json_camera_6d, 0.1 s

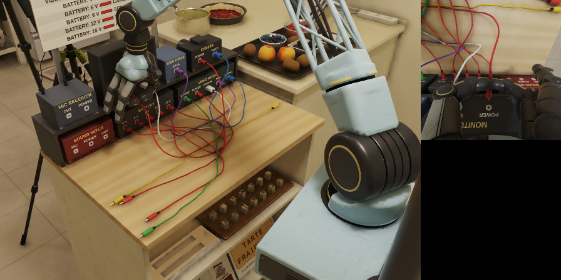R -226 -118 1295, -8 79 60, -72 37 -59, 0, tips 0 -13 158, 30 94 176, 0 7 160, -30 95 176. Camera 832, 0 -81 -59
{"arm": {"position": [-0.226, -0.118, 1.295], "rotation": [0.691, 0.480, -0.540, -0.718, 0.373, -0.588], "gripper": 0.000, "thumb": [0.000, -0.013, 0.158], "index": [0.030, 0.094, 0.176], "middle": [0.000, 0.007, 0.160], "ring": [-0.030, 0.095, 0.176]}}

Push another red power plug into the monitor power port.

{"arm": {"position": [-0.229, -0.117, 1.301], "rotation": [0.692, 0.484, -0.535, -0.717, 0.376, -0.588], "gripper": 0.000, "thumb": [0.000, -0.007, 0.155], "index": [0.030, 0.094, 0.176], "middle": [0.000, -0.001, 0.155], "ring": [-0.030, 0.094, 0.176]}}
